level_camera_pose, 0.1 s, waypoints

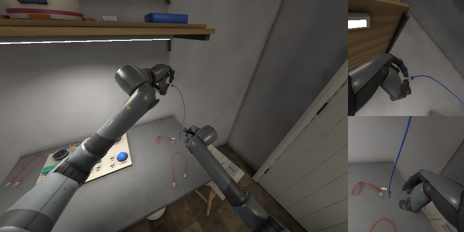R 81 517 485, -39 90 18, 31 -5 95, 28, tips 17 24 123, 26 69 125, 6 69 124, -13 40 66. L -22 191 516, 27 75 61, -32 67 -67, 0, tips 17 -33 108, 25 -55 109, 6 -44 66, -14 -43 58. Base. Head 0 36. Camera 1472, 0 59 81, 100 0 0
R520629371461590518531495595028t500500500i500500500m500500500r500500500 L494548379527575561468567433000t500500500i500500500m500500500r500500500 B500500500 E500500

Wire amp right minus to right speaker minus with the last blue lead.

R515629372464592514534499594028 Lt501496499i500505498r500501501 E502502
